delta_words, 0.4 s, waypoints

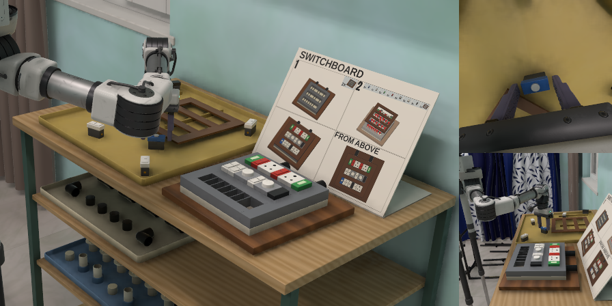R -153 776 1811, 0 100 0, -100 0 2, 57. Base. Camera 818, 2 41 91, 100 -5 0

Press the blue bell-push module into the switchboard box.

R down 1 tipaway 0 close 40 B500500500
